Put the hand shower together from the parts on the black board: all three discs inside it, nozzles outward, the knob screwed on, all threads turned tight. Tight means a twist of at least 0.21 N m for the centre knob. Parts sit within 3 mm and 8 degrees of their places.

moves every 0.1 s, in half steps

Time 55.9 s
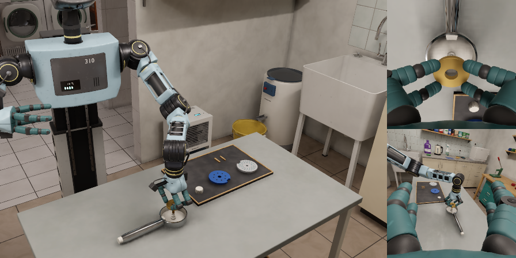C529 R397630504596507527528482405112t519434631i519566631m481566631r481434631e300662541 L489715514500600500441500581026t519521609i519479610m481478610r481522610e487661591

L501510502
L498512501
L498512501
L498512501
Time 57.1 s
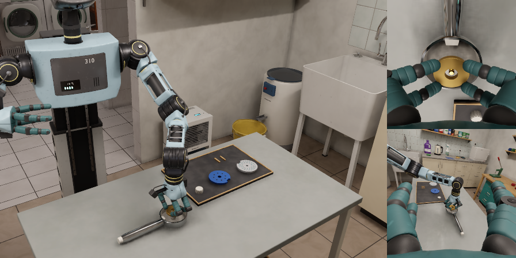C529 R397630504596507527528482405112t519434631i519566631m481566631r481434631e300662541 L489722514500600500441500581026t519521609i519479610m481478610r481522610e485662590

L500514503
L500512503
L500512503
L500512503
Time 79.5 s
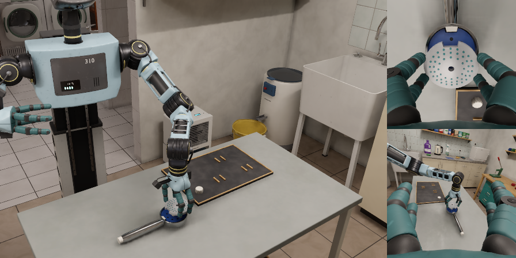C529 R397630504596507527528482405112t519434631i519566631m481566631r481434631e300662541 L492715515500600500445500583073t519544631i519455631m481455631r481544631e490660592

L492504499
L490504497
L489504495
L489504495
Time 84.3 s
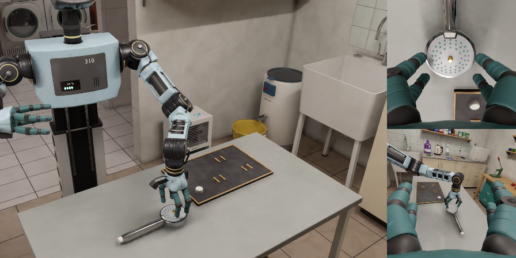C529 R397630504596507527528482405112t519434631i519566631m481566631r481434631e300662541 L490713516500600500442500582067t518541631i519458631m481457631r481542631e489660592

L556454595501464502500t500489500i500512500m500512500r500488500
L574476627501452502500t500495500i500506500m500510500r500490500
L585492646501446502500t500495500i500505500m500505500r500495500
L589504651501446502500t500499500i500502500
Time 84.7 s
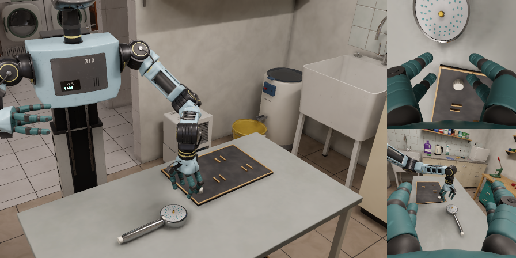C529 R397630504596507527528482406112t519434631i519566631m481566631r481434631e300662541 L501709533500600499425501566051t518533631i519466631m481467631r481533631e497663607

L585514646503448500500t500495500i500507499m500506499r500494499e545494635
L574520627503456500500t500499500i500503500m500502500r500498500
L559522603503466500500t500497499i500505499m500505499r500495499
L541518571502476499500t500501500i500499500m500499500r500501500
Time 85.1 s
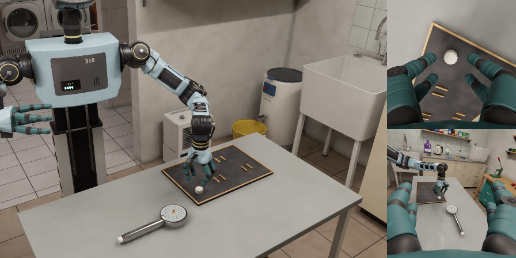C529 R397630504596507527528482406112t519434631i519566631m481566631r481434631e300662541 L512712551500600499412500548043t518530630i519470631m481470631r481529631e503662626

L523512542i500499500
hold
hold
hold
L500498503
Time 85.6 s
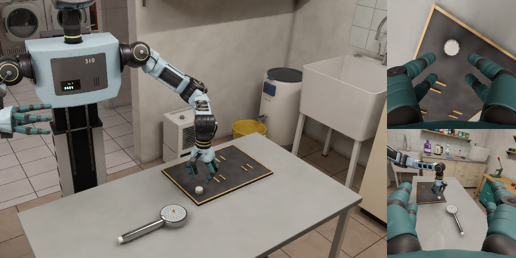C529 R397630504596507527528482405112t519434631i519566631m481566631r481434631e300662541 L514713555500600500410500544046t518531631i519469631m481469631r481531631e504661631

hold
L500508503
L500526503
L498542501t500498500i500503500m500503500r500497500
L498548501t500494499i500508499m500508499r500491499
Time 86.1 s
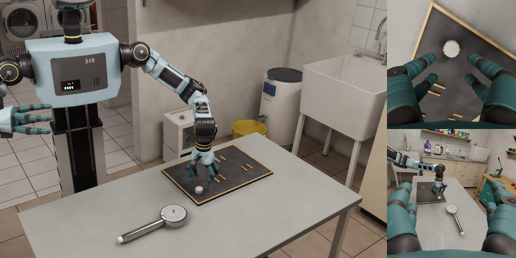C529 R397630504596507527528482405112t519434631i519566631m481566631r481434631e300662541 L514717555500600500410500544044t518530631i519470631m481470631r481530631e504661631

L500548500t500498500i500503500m500503500r500497500
L500544503500500500500t500494499i500509498m500509498r500491498
R502504503498500501500t500512500i500488500m500488500r500512500 L500536503t500491501i500508501m500508501r500492501
R508512501496500505500 Lt500489501i500510501m500510501r500490501
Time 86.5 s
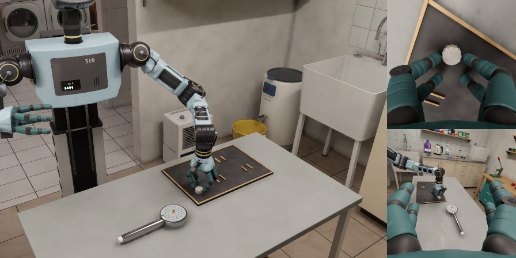C529 R397630504596507527528482406103t519441632i519560632m481560632r481440632e300662541 L514723555500600500410500544026t518522631i519479630m481479630r481520630e502663631

R523530498493500510500t500511500i500489500m500489500r500511500 L498500501t500499500i500501500m500501500r500499500
R540550494487502517500t500510499i500490499m500490499r500510499 L498474501t500497498i500507498m500506498r500494498
R562578490480502524500t500511500i500490500m500490500r500510500 L499446498500498500500t500493496i500514494m500511495r500489495
R581602486473502531500t500511500i500489500m500489500r500511500 L496418495500496500500t500491497i500515494m500513495r500487495
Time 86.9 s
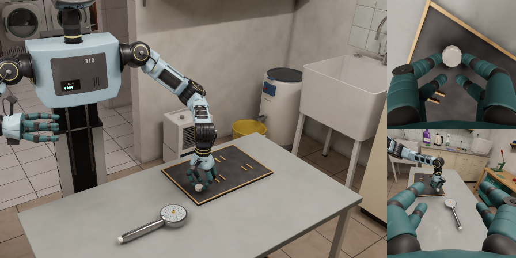C529 R404638503595517526529479407077t519455631i519547631m481547631r481453631e301661538 L514719555500600500410500544023t518520630i519481630m481488628r481512628e503663631

R596622485468502538500t500512500i500489500m500489500r500511500 L484414484500482500500t500490497i500516494m500511496r500489496
R604634484467502543500t500511500i500489500m500489500r500511500 L464434464500460500500i500515495m500506498r500494498
R609640483464502546500t500506500i500489500m500489500r500511500 L447460444500438500500
R611640479464500546500t500505500i500495500m500495500r500505500 L434482429501424502500
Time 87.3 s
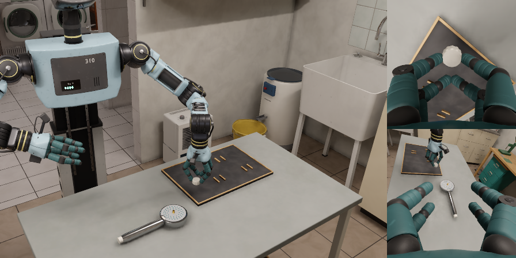C529 R419659500589540521534470411053t519466631i519535632m481535632r481465632e310661532 L509710549500600500403500525023t518520630i519481630m481493626r481506626e503663627

R611642479462500547500i500495500m500495500r500505500 L428492424501416502500
R612642481463498548500t500503499i500496499m500496499r500504499 L426496421500414500500
R612642484463498548500t500507499i500489498m500489498r500511498 L423496420500412500500
R614640484463498548500t500503499i500496499m500496499r500504499 L423496420499412498500
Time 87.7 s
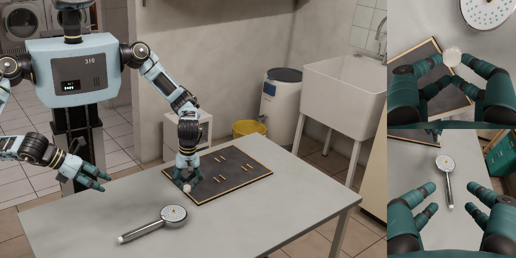C529 R436681496576563513544465417040t519472630i519528630m481528630r481472630e326663525 L498709537500600501402500480023t518520630i519481630m481493626r481506626e496668614

R608638486466498545500t500499500i500501500m500501500r500499500 L424500419499414498500e444514415
R599634488471498538500t500497501 L426506421499418498500e443508420
R586628492477498529500 L431514429497430500500
R570620499485498521500 L441518439497444500500
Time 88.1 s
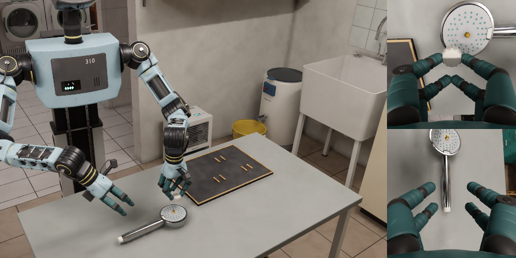C529 R451701494563578505552463423045t519469631i519530631m481530631r481470631e345663523 L488711525500600501418500442023t518520630i519481630m481493626r481506626e487670602

R556604502 L454518457498462501500
R540584504 L471510474500478500500
R527558503
R515534504
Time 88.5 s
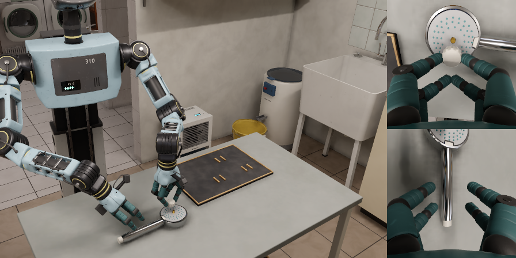C529 R457714494559580504554463424045t519469631i519531631m481531631r481469631e355665526 L483713521500600501426500432023t518520630i519481630m481493626r481506626e482670596

hold
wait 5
R497498502
hold
hold
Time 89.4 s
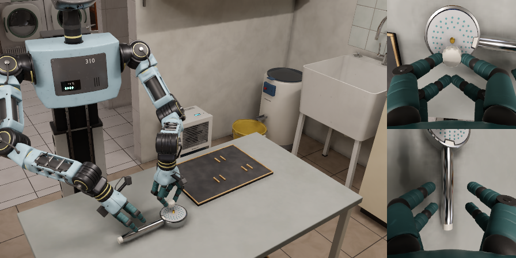C529 R458715494560580503554463424045t519469631i519531631m481531631r481469631e356665527 L483713521500600501426500432023t518520630i519481630m481493626r481506626e482670596

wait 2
R500502503 L502500499499494498500
R500506503 L502502496499490498500i500516494
R500510503 L504504492500486500500
R500514503t500505499i500495500m500495500r500504500 L505504489500484500500
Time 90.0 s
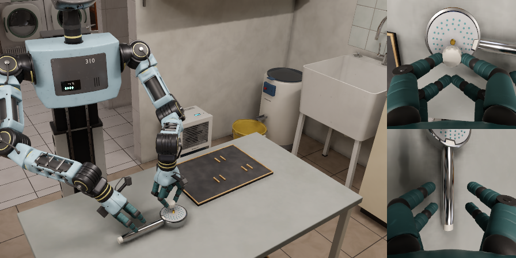C529 R458716494560580503554463424045t519469631i519531631m481531631r481469631e357666527 L483713520500600500429500430023t518520630i519481630m481493626r481506626e482670596

R500514503t500504500i500496500m500496500 L505504489500482500500
R500514503t500504500 L505504489499482498500
R500514503t500503499i500495499m500495499r500505499 L505504489499482498500
R498514501t500507498i500489498m500489498r500511498 L505504489497482500500
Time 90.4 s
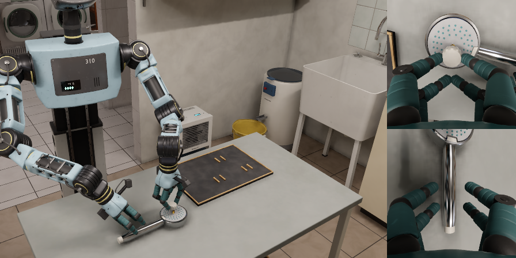C529 R458719494560580503554463424036t519474631i519527631m481527631r481473631e357666528 L484714518500600500436500423023t518520630i519481630m481493626r481506626e481669594

R498514501t500502500i500497500m500497500r500503500 L504506492498486501500
R498514501t500498501i500503501m500503501r500498501 L504508495500490500500
L502510499500494500500
L500512500
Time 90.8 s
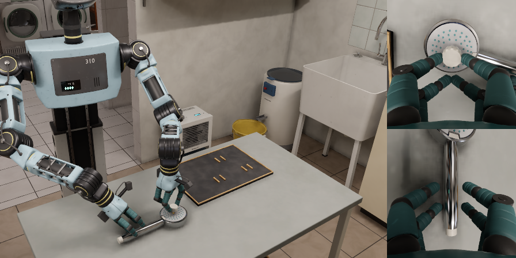C529 R458721494560580503554463424033t519475631i519525631m481525631r481476631e358667528 L485715517500600500441500419023t518520630i519481630m481493626r481506626e480669593

L498514501
L498514501
hold
hold
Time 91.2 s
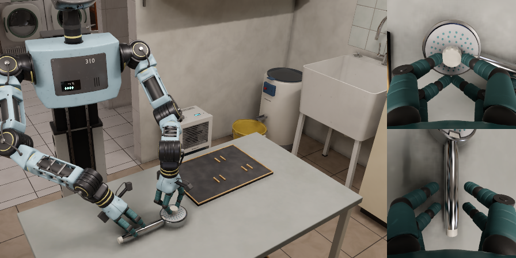C529 R458721494560580503554463424036t519474631i519526631m481526631r481475631e358667528 L485717517500600500441500419023t518520630i519481630m481493626r481506626e479669593

hold
hold
R498500501t500505500i500495500m500495500r500505500 L505500506500546500500t500492498m500502500r500499500
L508500511500592500500i500515495m500501500
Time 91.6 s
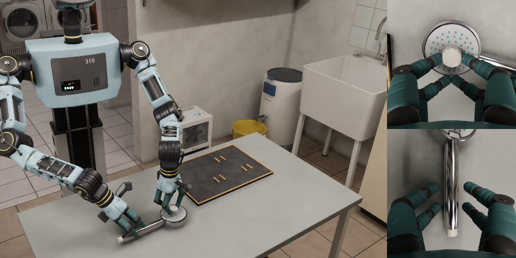C529 R458721494560580503554463424031t519477631i519524631m481524631r481477631e358667528 L485717517500600500435500424023t518520630i519481630m481493627r481507627e480669593

R498502501t500505500i500495500m500495500r500505500 L515500514500630500500i500514495
Rt500501500i500498500m500498500r500501500 L519500513500648500500r500499500
R498502501t500504499i500495499m500495499r500505499 L521500509500656500500m500501500e539472506
Rt500502500i500497500m500497500r500502500 L522500504500658500500t500493499i500514496m500500501e537466500
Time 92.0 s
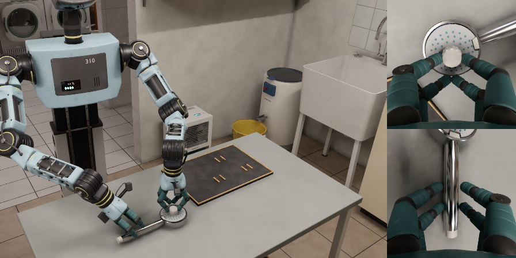C529 R458722494560580503554463424022t519481631i519520631m481520631r481480631e358667528 L488717518500600500401500489023t518520630i519481630m481493627r481507627e485667595

Rt500503499i500496499m500496499r500505499 L522500499502658499500
Rt500505498i500492497m500492497r500509497 L521500495500658500500
Rt500506498i500490496m500488496r500512496 L520502490500658500500
Ri500492497m500489496r500511496 L517502486500658500500
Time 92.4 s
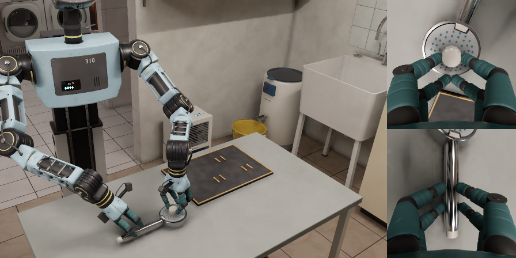C529 R458722494560580503554463424011t519486629i519513628m481518630r481482630e358667529 L491717518500600500418500557023t518520631i519480631m481492628r481507627e489662594

Rt500496502i500506503m500500501r500500501 L513502483500658500500
L509502481500658497500
Rr500500501 L502502479499660498500
L499502478499660498500
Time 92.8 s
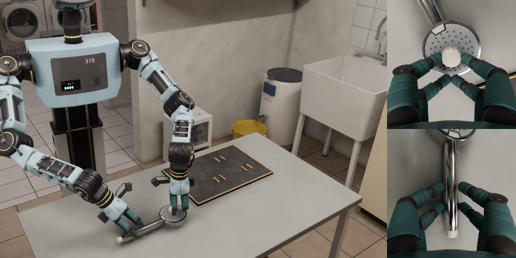C529 R458722494560580503554463424020t519482631i519518631m481520631r481480632e358667528 L493718514500600500496500600023t518520631i519480631m481492628r481507627e490658591

L494502477499660498500
R500500503 L489502481500658497500
Rm500498500 L486502483500658497500
Rr500502499 L481502487500658497500
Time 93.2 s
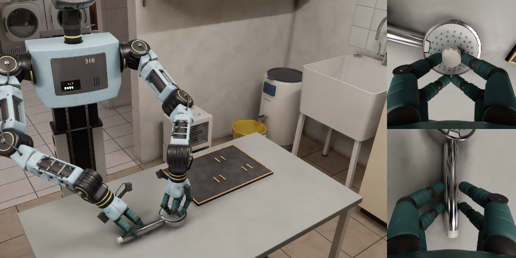C529 R458722494560580503554463424020t519482631i519518631m481520632r481480632e358667529 L492718511500600500570500571023t518520631i519480631m481492628r481507627e489655588

L479502491502660499500e494480482
L476502495500660500500
Rm500497499 L476502500500658500500
L476502505499658498500
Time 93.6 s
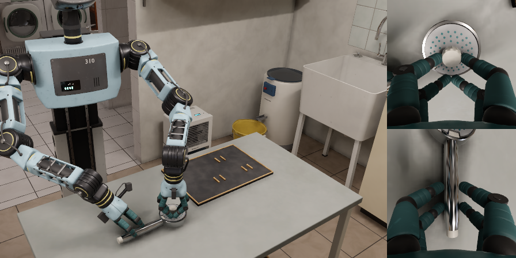C529 R458722494560580503554463424020t519482631i519518631m481520632r481481631e358667528 L488718509500600500600500497023t518520631i519481631m481492628r481507627e489652586

Rr500502499 L478502511499658498500
Rm500497499 L479502515499660498500
L481502518500660500500
Rm500496499 L485502521500652500500t500495498i500511496m500500499r500501500
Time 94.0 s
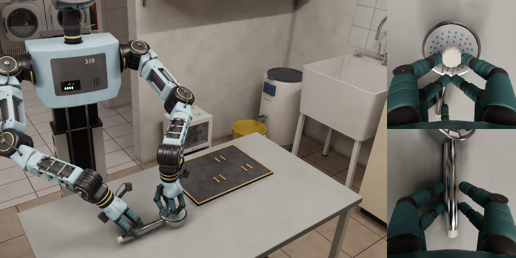C529 R458722494560580503554463424020t519482631i519518631m481519631r481481631e358667528 L485718511500600500565500424023t518520631i519481631m481492628r481507627e490652587

L490502517500612500500t500498500i500504499r500501500
Rr500503500 L495502511500568500500t500501500i500499500m500499500
Lt500503500i500497500m500497501r500503500
Lt500505500i500495500m500494501r500505500
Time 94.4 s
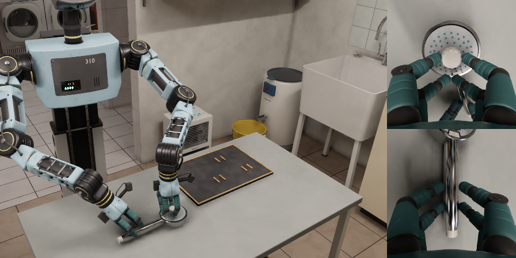C529 R458722494560580503554463424020t519482631i519518631m481519631r481481631e358667528 L485718513500600500532500405028t518522631i519478631m481491628r481509627e492651588

Rr500504499 Lt500507500i500492500m500486502r500514502
Lt500503500m500486502r500514503
Li500498500m500488502r500512503
Rm500496499 Lr500507502
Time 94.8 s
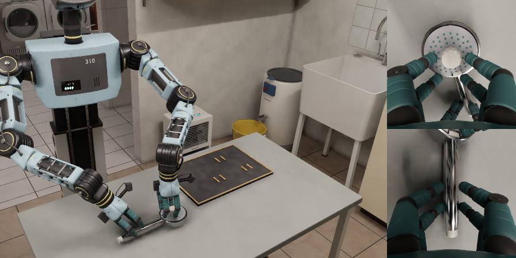C529 R458722494560580503554463424020t519482631i519518631m481519631r481481631e358667528 L485718513500600500531500405038t518527631i519472631m481476630r481523630e492651588

Rr500504499 Lm500496501r500504501
Lr500503501
hold
hold
Rm500495498r500505498
hold
L497498502
hold
Rr500505499
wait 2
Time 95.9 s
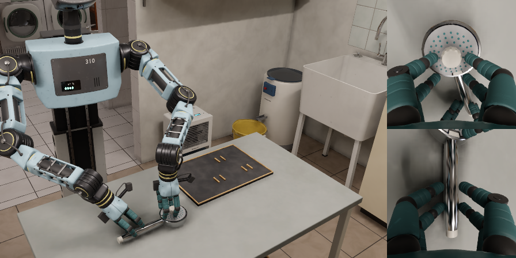C529 R458722494560580503554463424020t519482631i519518631m481519631r481481631e358667528 L484718513500600500531500405037t518526631i519473631m481474631r481526631e492651588

Rm500495499 L503500498500454500500
L511502495500406500500e489498488
Rr500506499 L516502496500366500500
L519500496500348500500
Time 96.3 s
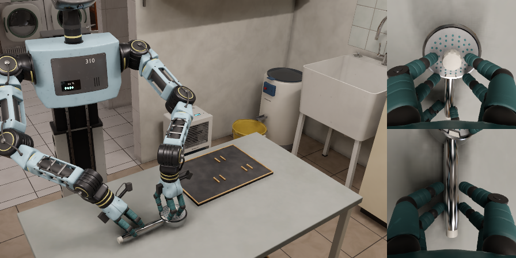C529 R458722494560580503554463424020t519482631i519518631m481519631r481481631e358667529 L486718512500600500569500428037t518526631i519473631m481474631r481526631e491651588

L518500502500342500500
L515500507500338500500
L513498511500338500500
L507498513500338500500
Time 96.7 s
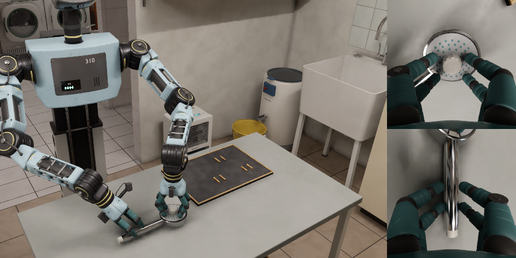C529 R458722494560580503554463424020t519482631i519518631m481519631r481481631e358667529 L488718512500600500600500492037t518526631i519473631m481474631r481526631e491653588

L503498515500338500500
L499500513500338500500t500495500i500504500m500505500r500494500
Rm500494499 L497500510500338500500e494516509
Rr500506498 L497500507500338500500t500495500i500504500e493512500
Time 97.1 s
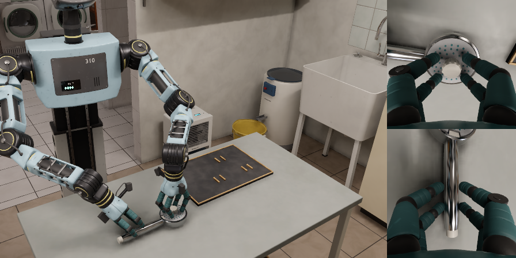C529 R458722494560580503554463424020t519482631i519518631m481519631r481481631e358667529 L489718514500600500565500576030t518522631i519476631m481478631r481522631e490656590

L498498504500338500500i500504500m500503500
Rm500494498 L497498502498338501500t500498499i500504499m500504499r500495498
L498498501498338501500t500494498i500510497m500510497r500489496
L500500503498336501500t500499500i500502500m500502500r500497500
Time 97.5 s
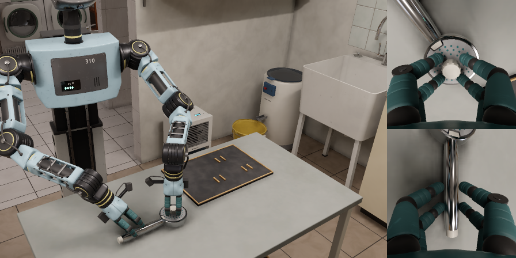C529 R458722494560580503554463424020t519482631i519518631m481519631r481481631e358667528 L489718514500600500486500599019t518518630i519482629m481484629r481515629e489659591

Rm500494498 L500498503500336500500t500496500i500505499m500505499r500495499
L500500503500336500500t500503501i500497502m500495502r500506502
L498498501500338500500
Rm500493498 L498500501500338500500t500503501e482514496
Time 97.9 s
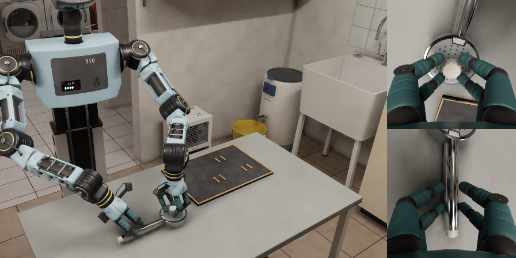C529 R458722494560580503554463424020t519482631i519518631m481519631r481481631e358667529 L489718514500600500423500564021t518519631i519482631m481482631r481517630e486662591

L498498501500338500500
L497498502500338500500t500496500i500505500m500505500r500496500
L498498501500338500500t500495500
L497498502500338500500t500495500i500505500m500505500r500495500
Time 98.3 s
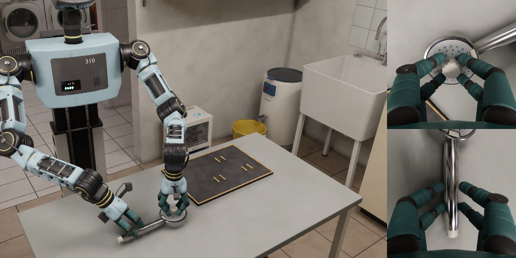C529 R458722494560580503554463424020t519482631i519518631m481519631r481481631e358667528 L489718514499600500401499485017t518517631i519484631m481483631r481517631e483664591

L500500503500338500500t500495500i500505500m500505500r500495500
L498500501500346500500t500495500i500504500m500505500r500496500
L500500503502384499500t500497499i500505498m500505498r500496498
Rr500505497 L497498502502438499500t500492496i500513494m500513494r500487494
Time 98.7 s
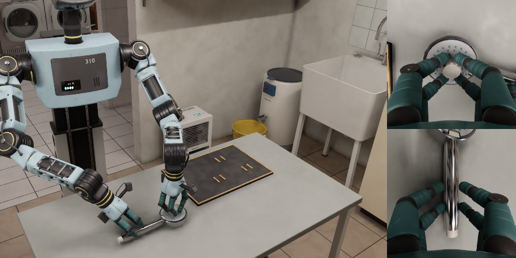C529 R458722494560580503554463424020t519482631i519518631m481519631r481481631e358667528 L489718514499600500441499419007t518511631i519489631m481488631r481512631e479667590

L498498501500516497500t500487494i500520490m500520490r500481491e508492497
L497498502499584498500t500489496i500516493m500517493r500483493
Rr500506498 L498498501499632498500t500492497i500512495m500512494r500488495
L500496503500656500500m500511495
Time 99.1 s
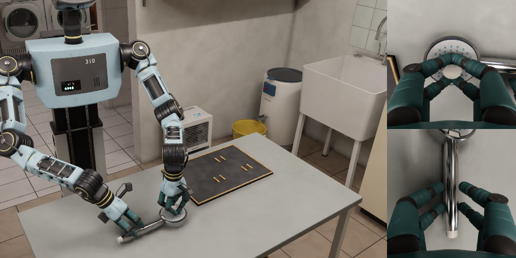C529 R458722494560580503554463424020t519482631i519518631m481519631r481481630e358667528 L489719514500600500419500442000t519506629i519494629m481495628r481506629e481666591

Rm500493498r500506499 L500498503500666500500t500495498i500509496m500508496r500491496
L500498503500668500500t500497499i500506497m500505498r500494498
L498498501500668500500t499499500i500504499m500503499r500497499
Rr500507499 L500498503500668500500t499500501i500502500m500501500r500498500
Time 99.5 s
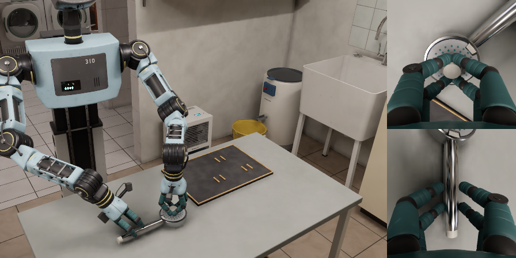C529 R458722494560580503554463424020t519482631i519518631m481518631r481481631e358667528 L489719514500600500403500524000t519507629i519493629m481494629r481507629e484664591

L498498504500670500500t499500500i500501500m500499500r500499500e522474496
L500498503500670500500t500501500i500501500m500499500
L498500504500670500500i500499500m500499500r500500501
L500500503502668499500m500499500r500501500
